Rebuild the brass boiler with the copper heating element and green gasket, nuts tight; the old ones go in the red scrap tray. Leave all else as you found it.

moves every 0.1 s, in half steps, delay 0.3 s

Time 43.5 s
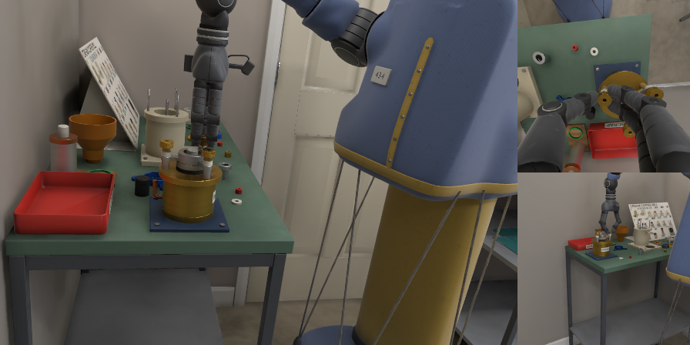C519 R479558471500600500517500401014t500481677i515515678m485518678e453435569

R502496496500408500500
R504496495500406500500e510484497
R504496495500406500500
R504496495498404499500e512482498
R504496495498404499500
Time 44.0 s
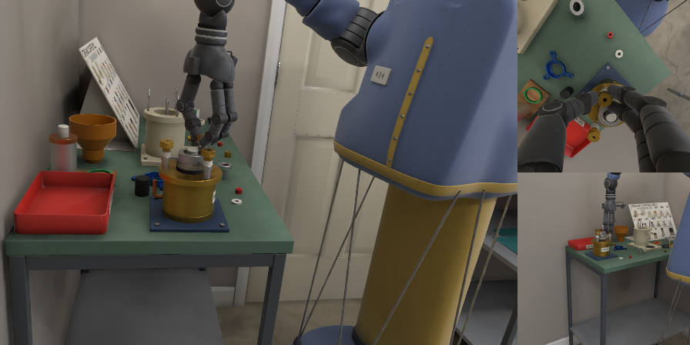C519 R479558471500600500586500449012t500481677i515515678m485517678e454433569

R506496496500404500500
R506496496500404500500e510484496
R506496496498406499500
R508496497498406499500e512484496
R508496497500402500500
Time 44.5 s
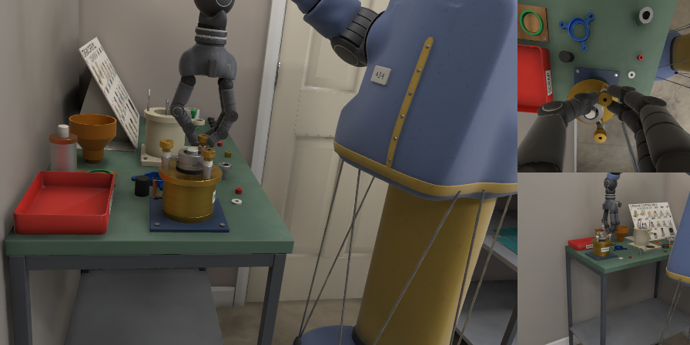C519 R479558471500600500593500536012t500481677i515515678m485516678e457428568

R508496497500404500500e514482493
R507496499500404500500
R509496499500404500500i500491496e512484496
R509496499498404499500e514482497
R506496500499404497500e514482497
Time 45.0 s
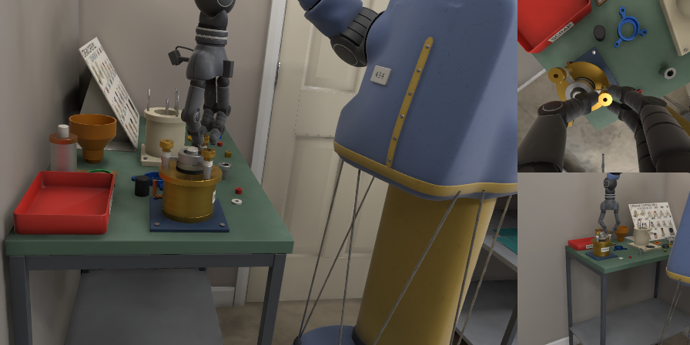C519 R479558470500600500531500595012t500481677i515515678m485516678e462422566

R506498500501404498500
R506498500500406500500
R506496502500406500500e515484495
R506496502500404500500
R504498502500404500500e518482494
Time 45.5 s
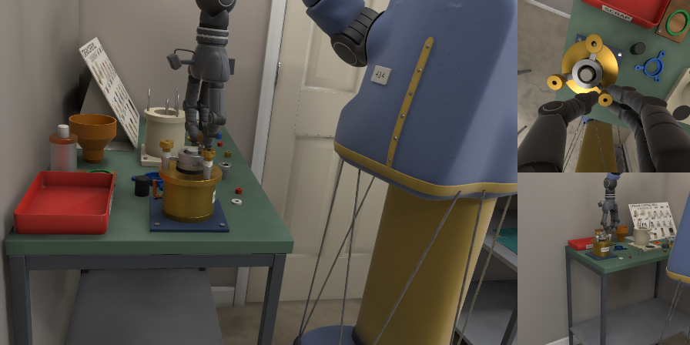C519 R480558470500600500444500583012t500482677i515515678m485517678e466416564

R504498502501406498500
R504496502501404498500e516482493
R502496501498410499500
R502492501498444499500
R502490501500480500500
